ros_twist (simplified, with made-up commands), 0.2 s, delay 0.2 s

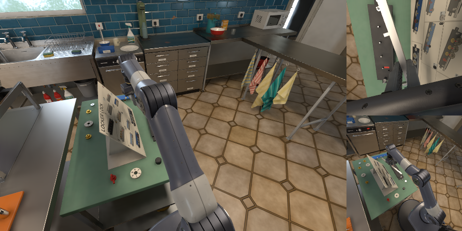R 690 25 204, 0 -1 -100, -21 98 -1, 11. Base. Camera 18 118 693, 67 -31 -67, -42 -91 0

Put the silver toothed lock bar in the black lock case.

twist: {linear: {x: 0.088, y: -0.127, z: -0.191}, angular: {x: 0.05, y: 0.02, z: -0.49}}
gripper: {position: 0.000}
cmd_vel: {linear: {x: 0.000, y: 0.000}, angular: {z: 0.00}}
